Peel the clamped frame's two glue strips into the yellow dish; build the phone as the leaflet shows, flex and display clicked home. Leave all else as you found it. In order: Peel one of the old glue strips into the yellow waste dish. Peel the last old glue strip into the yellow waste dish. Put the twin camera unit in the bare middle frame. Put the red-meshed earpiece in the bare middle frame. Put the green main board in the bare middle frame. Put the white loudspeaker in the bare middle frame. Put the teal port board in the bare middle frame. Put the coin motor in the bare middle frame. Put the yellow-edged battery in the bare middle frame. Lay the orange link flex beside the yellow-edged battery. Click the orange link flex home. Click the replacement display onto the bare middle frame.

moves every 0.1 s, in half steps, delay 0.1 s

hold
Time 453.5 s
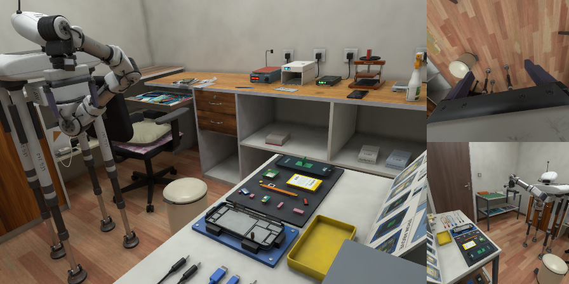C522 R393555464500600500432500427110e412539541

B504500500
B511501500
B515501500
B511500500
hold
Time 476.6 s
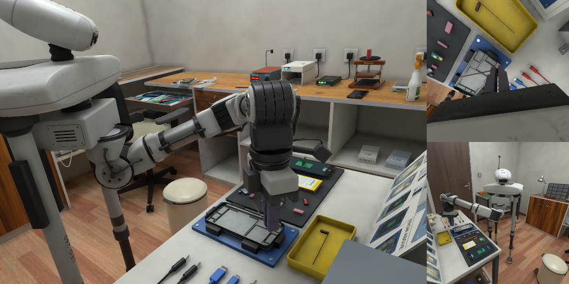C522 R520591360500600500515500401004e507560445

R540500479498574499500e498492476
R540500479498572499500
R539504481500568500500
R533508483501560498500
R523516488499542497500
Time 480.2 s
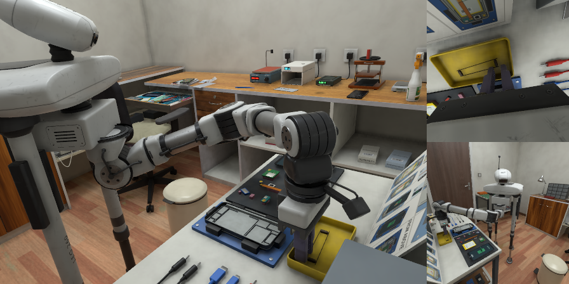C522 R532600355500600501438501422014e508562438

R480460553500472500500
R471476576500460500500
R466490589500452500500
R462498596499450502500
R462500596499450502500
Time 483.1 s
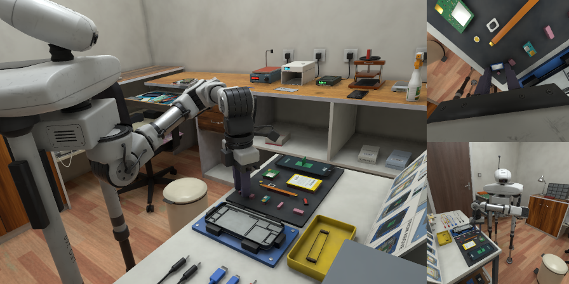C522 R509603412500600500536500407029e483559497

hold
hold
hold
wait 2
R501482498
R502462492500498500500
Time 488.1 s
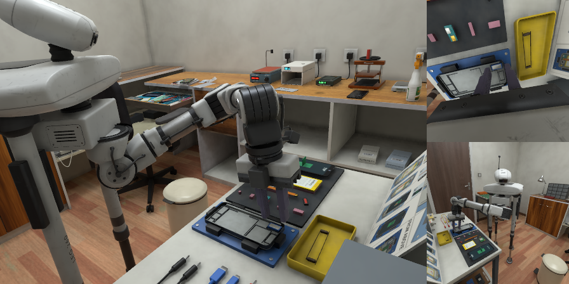C522 R525594374511599492582486444029e501557465

R572500575506452513500
R568506573507454511500
R563512567507460509500
R542522543504474505500
R520530521502486504500
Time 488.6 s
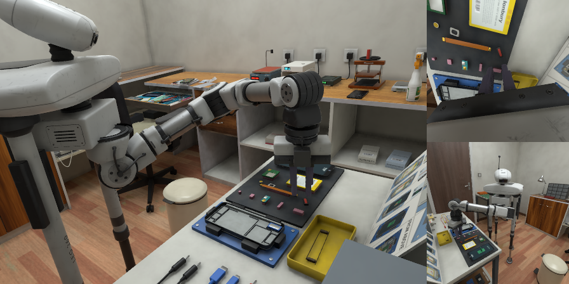C522 R542595393502600499598498481018e499557470

R506526506502496501500
R502516501
hold
hold
hold
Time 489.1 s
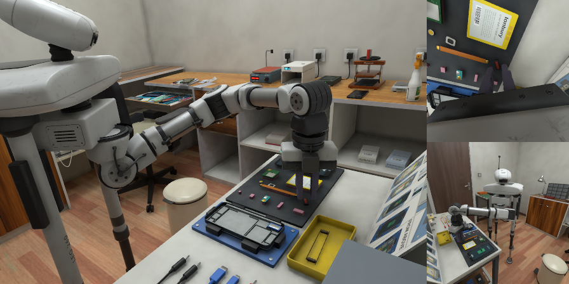C522 R545600396500600501599500486018e500559471

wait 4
R500510500500498500500
R500520500
R502520501
R500510500
R500504500
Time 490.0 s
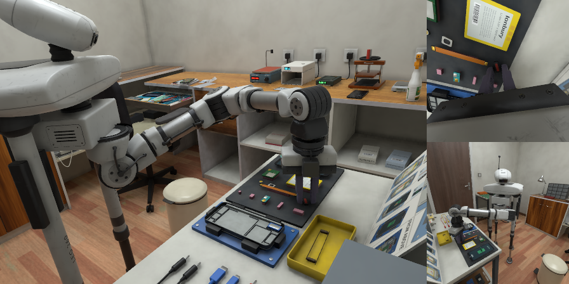C522 R545603396500600501599500487018e500560472

hold
hold
R500498500500500500490
hold
R500500500
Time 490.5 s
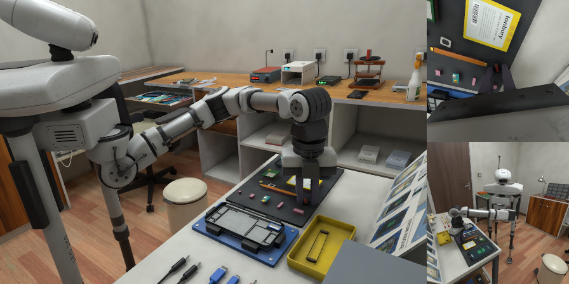C522 R545603396500600501599500487018e500561472

hold
hold
hold
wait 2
R498482499
R496462495498502499500
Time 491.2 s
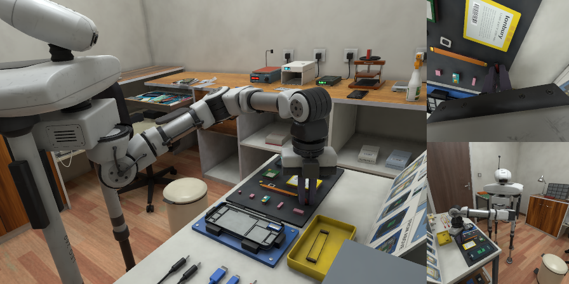C522 R545603396500600501599500487009e500561472

R481452477496510495500
R464456458493520489500
R449472437490530485500
R437488426490538482500
R433498421491540481500
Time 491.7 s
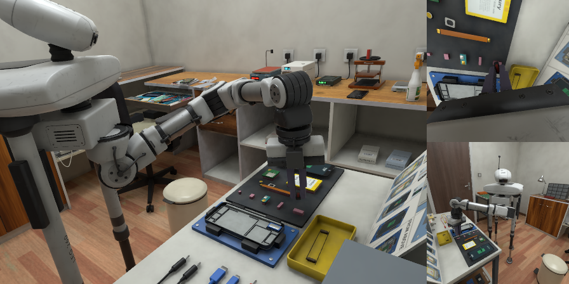C522 R537593386509599494595490471009e499556470

R433500421492540479500
R438502424492536479500
R444508434492532482500e516516472
R459516455495522488500e523536476
R479524476499512495500e518534485
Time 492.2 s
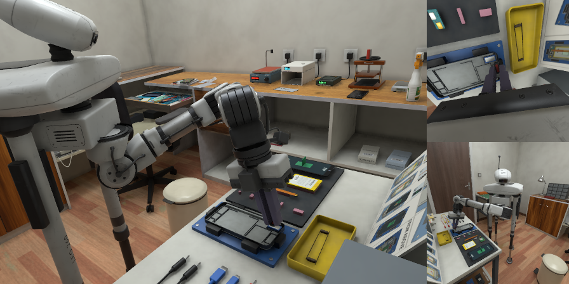C522 R520594366523596482577471443009e501557465

R494522490499506497500e509520493
R499514497
hold
hold
hold
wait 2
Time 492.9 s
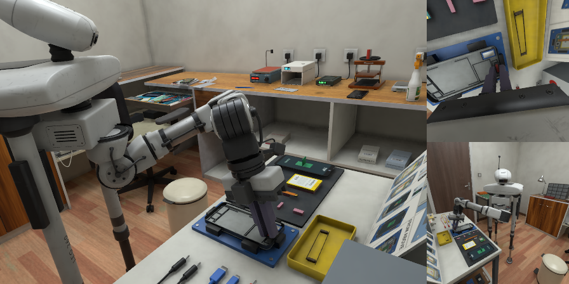C522 R519598364524595481574469440009e504562463

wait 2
R500504500
R498506499500502500500
R499508502
R499506502
R500504500
hold
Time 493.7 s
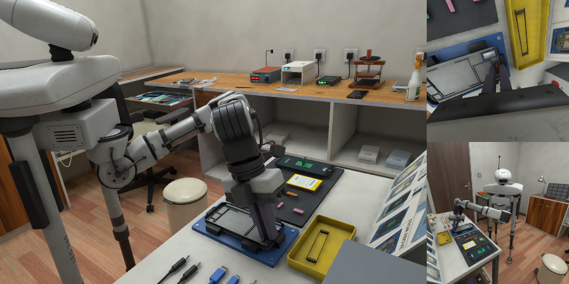C522 R519599364524595481574469440009e504562463

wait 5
R500500500500500500505
hold
hold
hold
hold
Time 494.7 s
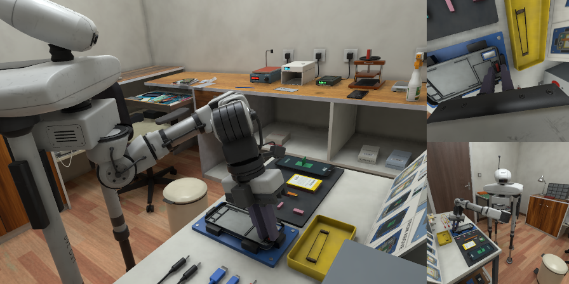C522 R519599364524595481574469440014e504562463

hold
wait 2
R501484505
R503468515502500501528
R508468542504500505500
R514480571505500508500
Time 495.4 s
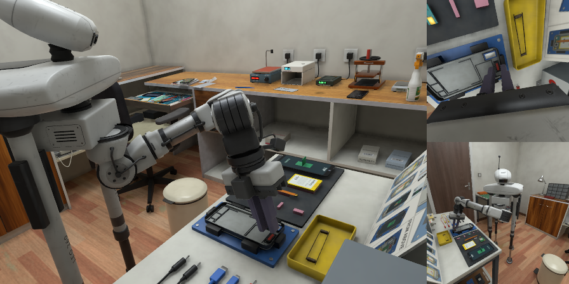C522 R519595367523595482574470439014e503561464

R518492592508500510500
R519496602510500511500
R521500603510498511500
R521500603510498511500
R519500602510500511500e462500561
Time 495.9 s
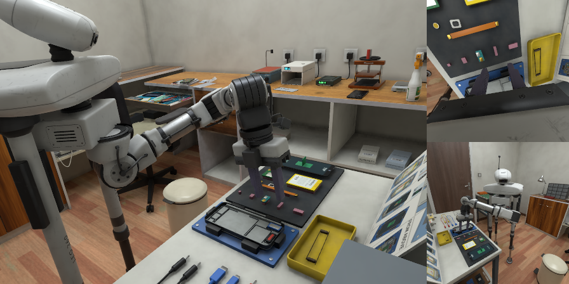C522 R524593392515598489576482438042e497563480

R518500603509500512500e453486560
R520500604509500512500e456492555
R521500603510498511500e461496547
R520504596508498510500e455482541
R517510585509500508500e457478533
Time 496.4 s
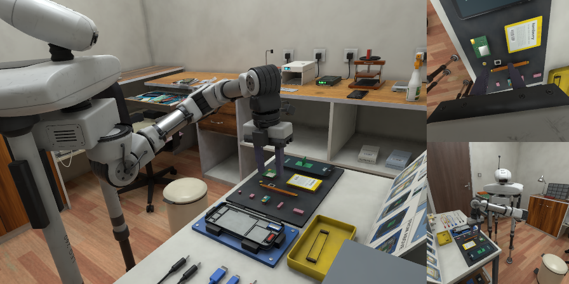C522 R529594422503600497578496438042e483561497

R510520557506500506500
R506528529
R501524510502500501500
R499512502
R501506498
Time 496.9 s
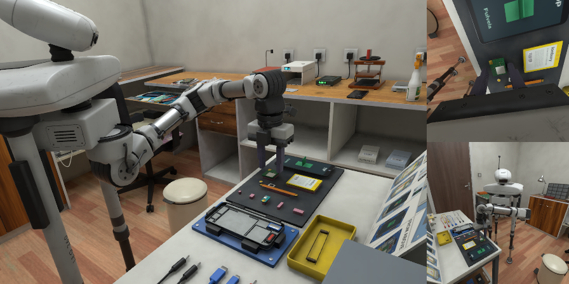C522 R531599430500600500578500437042e480562501

hold
R500500500
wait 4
R500508500
R500514500
R500514500
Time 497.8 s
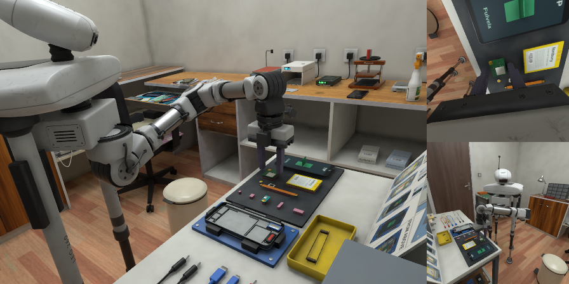C522 R531600430500600500578500437042e480563501

R498508499
hold
hold
R500500500500500500489
hold
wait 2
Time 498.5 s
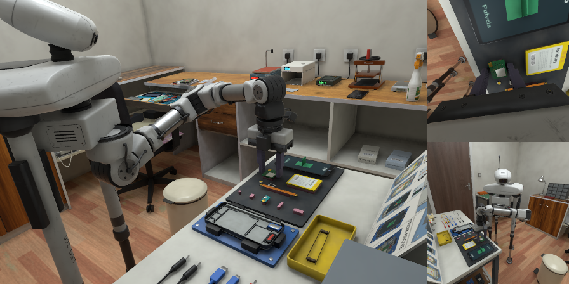C522 R530602430500600500578500437042e480564502

hold
hold
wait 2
R501482498
R498464492
R490460466
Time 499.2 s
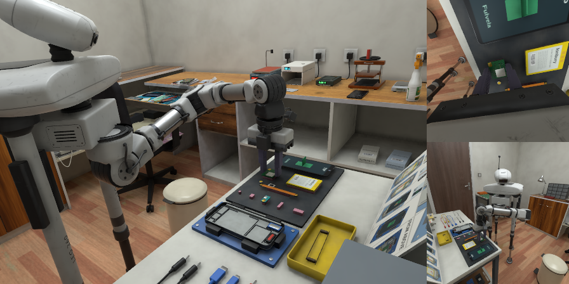C522 R531600430500600500578500437033e480563501

R483466439498500499500
R479480418
R473492408498500499500
R472498402499500497500
R473498400
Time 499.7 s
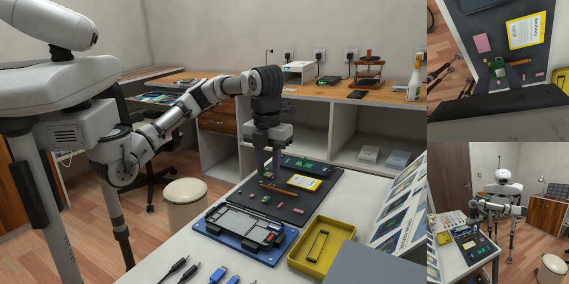C522 R526593414501600500578499437033e486557491

R472500402498500499500
R472500402497500498500
R472500402
R473500400e541508422
R473504408498500499500e540518421
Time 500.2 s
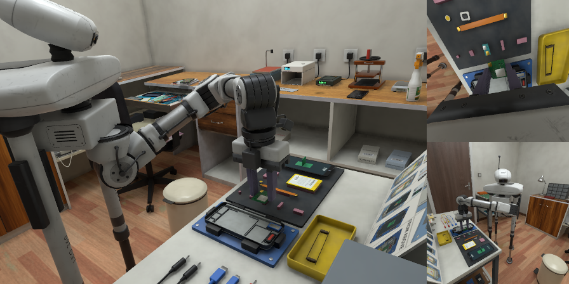C522 R519593387503600498578496437033e495551473

R476510419
R483518446498500499500
R491526472
R499524490
R501514498
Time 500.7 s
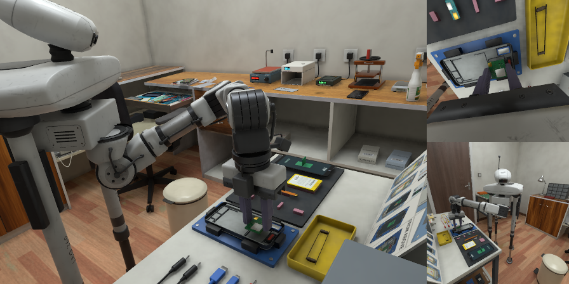C522 R514597369504600498578496438033e502554458

R500504500498500499500
hold
R500500500
hold
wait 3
R500504500
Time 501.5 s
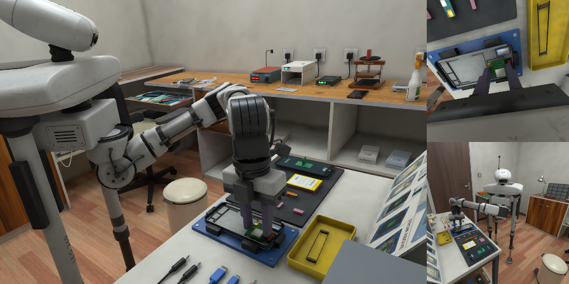C522 R514598369504600497578495438033e502555459

R500506500
R500508500
R500506500
hold
hold
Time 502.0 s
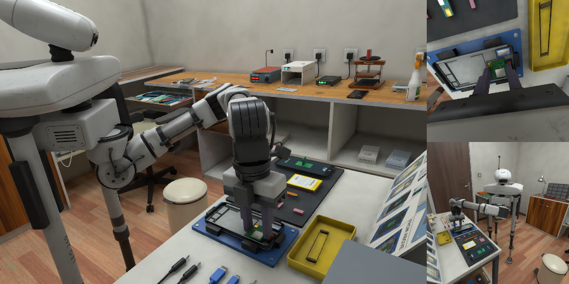C522 R514600369504600497578495438033e503556459

hold
hold
hold
hold
hold
R500500500500500500505
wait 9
R501484503
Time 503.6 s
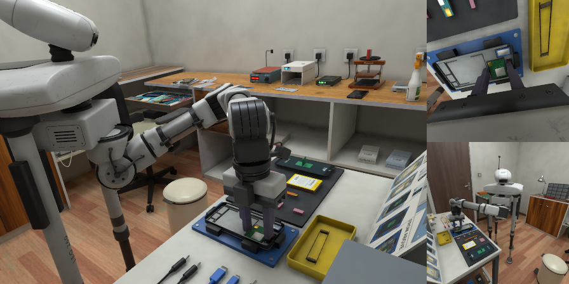C522 R514600369504600497578495438038e503556459

R503468511500500500487
R512466535502502501500
R522476562502506501500
R527488583502506501500
R530496592502506501500
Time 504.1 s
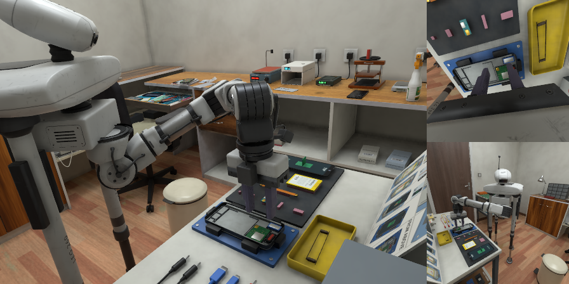C522 R517593378504600497576495435032e500554464

R530500594503506502500
R532500595503508502500
R532500595503508502500
R530500594502506504500
R528506586503506502500e469510553
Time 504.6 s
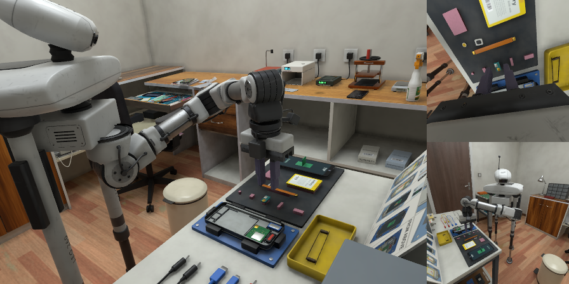C522 R525593404502600499572498431025e494559483

R525514575502506501500e463494548
R515524549e472492532
R507530523e488504516
R503526506
R502514501
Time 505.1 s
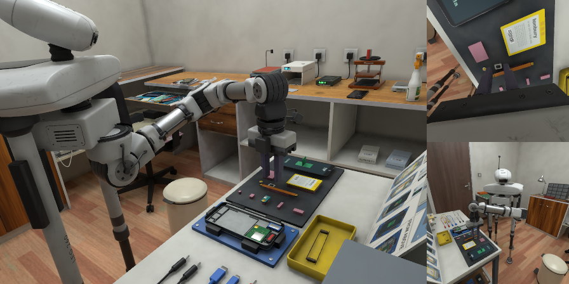C522 R529599418501600500570500428025e487561494

R500504500
hold
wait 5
R501510498
R501520498502502501500
R500520500
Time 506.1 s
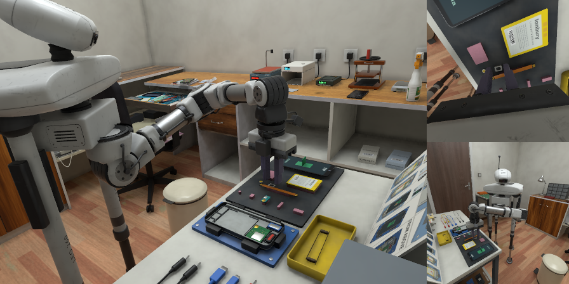C522 R529600418501600500570499428025e487562494

R498512499
hold
hold
R500500500498500499489
hold
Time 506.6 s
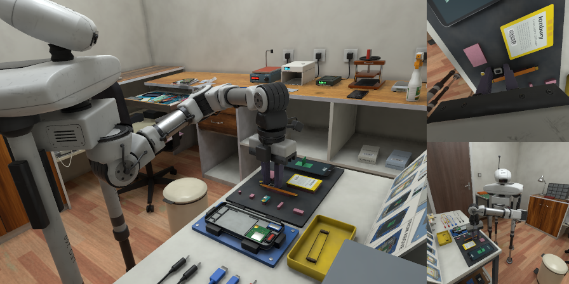C522 R529603417500600501569500428025e487563494

R502500501500500500500
hold
R500500500
hold
hold
R500482500
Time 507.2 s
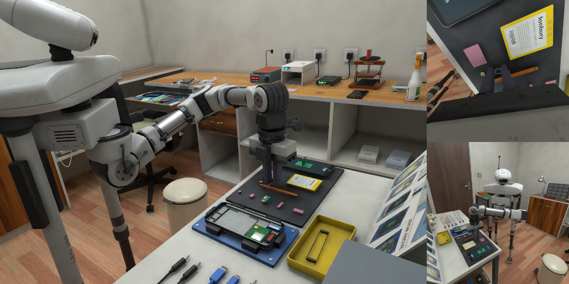C522 R529603417501600500569500428016e487563494

R497462498500504500500
R483454485500518500500
R468456472500536500500
R454472459500552500500
R445488451500564500500
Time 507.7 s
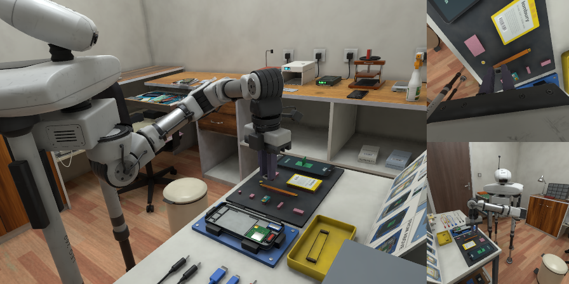C522 R525594413501600500555500416016e488560492

R440498448502568501500
R440500448502568501500e516490472
R440500448500568500500e509478473
R440500448499568502500e515488467
R441500447499568502500
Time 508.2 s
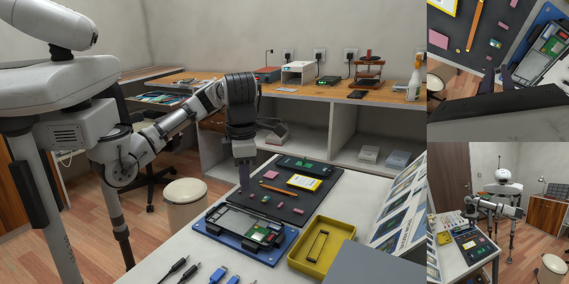C522 R509593400501600501495501400016e492558485

R443500448499568502500
R444502453500564500500
R450510459500556500500
R466522471500538500500
R484530484500518500500
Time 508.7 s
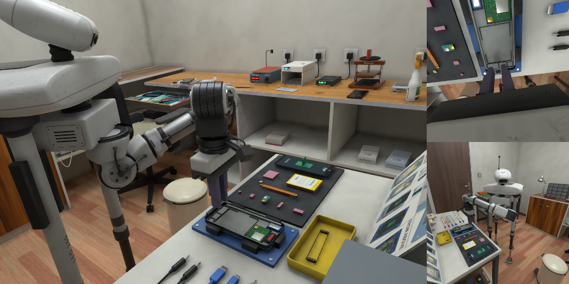C522 R495594387501600500441501419016e500561473

R494524494
R498514499
R502506501499500502500
hold
R500500500500500500500
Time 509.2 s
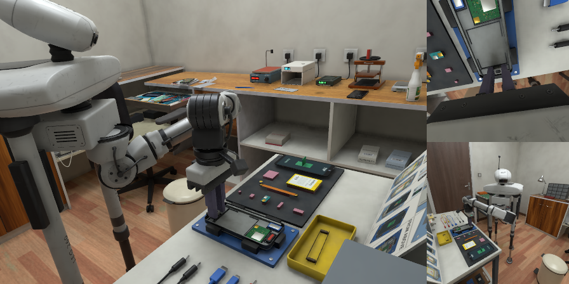C522 R494599386500600500438500422016e501564472

hold
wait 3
R500502500
R499506502
R497508501
R498506499
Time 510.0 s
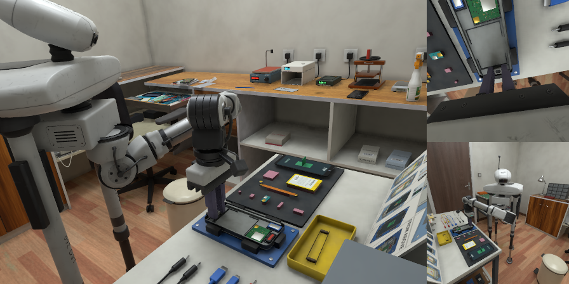C522 R493599386500600500438500422016e501564472

R500504500
hold
hold
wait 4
R499500502502500501505
hold
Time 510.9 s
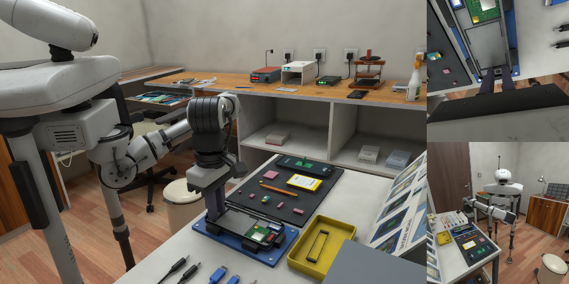C522 R493600386501600500438500422016e502565472

hold
hold
R500500500
hold
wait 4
R502482501500498500500
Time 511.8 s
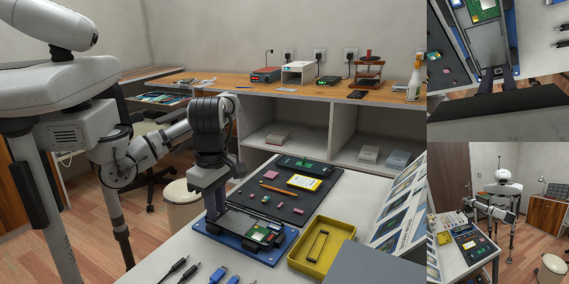C522 R493600386500600501438501422021e502565472

R505464503498492499500
R517464507498474499500
R530476513500454500500
R540488519500440500500e477470524
R545496522500432500500e475470527
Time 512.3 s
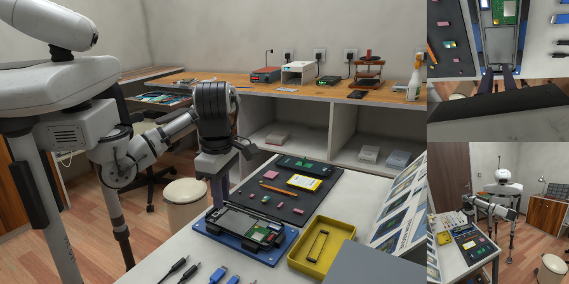C522 R498594388500600500458500409021e499560473

R547500523500428500500
R548500521500428500500
R550500522500430500500
R547500523500430500500
R547500523500428500500
